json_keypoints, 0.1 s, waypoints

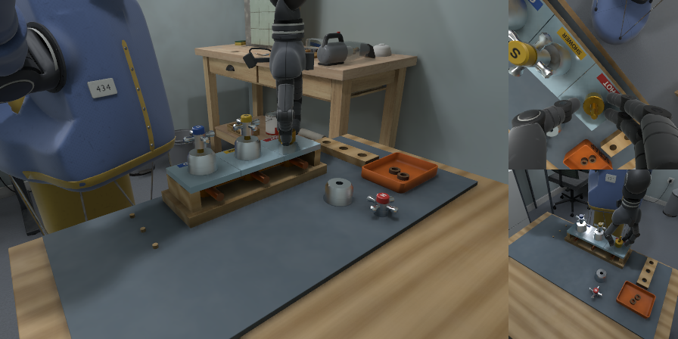R 634 26 929, 0 0 -100, -38 92 0, 42, tips 0 -34 176, 15 32 177, -15 31 178. Camera 941 -592 1165, -48 76 -43, 85 52 -3
{"arm": {"points": [634.2, 25.9, 1049.2, 646.3, -3.1, 929.3, 622.4, 54.6, 929.2], "thumb": [0.0, -33.8, 176.2], "index": [15.2, 31.8, 177.2], "middle": [-15.2, 30.6, 177.8]}}

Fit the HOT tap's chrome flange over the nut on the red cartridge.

{"arm": {"points": [634.1, 26.7, 1049.4, 646.0, -1.2, 929.5, 622.9, 54.2, 929.3], "thumb": [0.0, -32.4, 176.2], "index": [15.2, 30.7, 178.2], "middle": [-15.2, 31.5, 178.1]}}
